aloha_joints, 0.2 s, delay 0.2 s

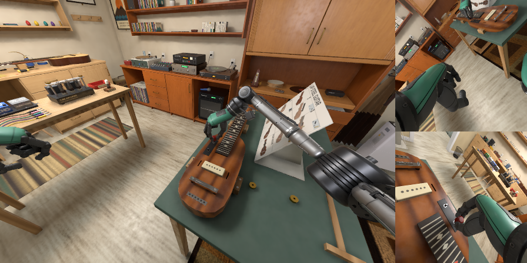R joints 74 22 -51 59 91 -83 -64, 588 -74 911, 1 5 -100, -1 100 5, 11, tips 15 31 124, 23 55 125, 6 59 126, -10 43 56, -22 42 51. L joints 98 108 -81 109 118 -71 -44, 365 450 1005, 0 0 -100, -73 68 0, 13, tips 17 -27 106, 17 -67 108, 6 -43 74, -10 -40 66, -21 -39 59. Torso joints 225. Base. Head 0 30. Camera 136 0 1293, 79 0 -61, 0 -100 0
[1.712, 1.880, -1.421, 1.894, 2.058, -1.240, -0.772, 0.13, 0.017, -0.027, 0.106, 0.017, -0.067, 0.108, 0.006, -0.043, 0.074, -0.010, -0.040, 0.066, -0.021, -0.039, 0.059, 1.296, 0.377, -0.894, 1.023, 1.586, -1.452, -1.110, 0.12, 0.015, 0.031, 0.124, 0.023, 0.055, 0.125, 0.006, 0.059, 0.126, -0.010, 0.043, 0.056, -0.022, 0.042, 0.051, 0.225, 0.000, 0.000, 0.000, 0.000, 0.524]

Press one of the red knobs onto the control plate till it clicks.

[1.712, 1.880, -1.421, 1.894, 2.057, -1.240, -0.771, 0.14, 0.017, -0.028, 0.106, 0.017, -0.066, 0.107, 0.006, -0.044, 0.073, -0.010, -0.040, 0.066, -0.021, -0.039, 0.060, 1.291, 0.369, -0.895, 1.006, 1.585, -1.449, -1.119, 0.00, 0.017, 0.050, 0.118, 0.022, 0.047, 0.122, 0.006, 0.048, 0.121, -0.010, 0.043, 0.056, -0.021, 0.041, 0.051, 0.225, 0.000, 0.000, 0.000, -0.001, 0.524]
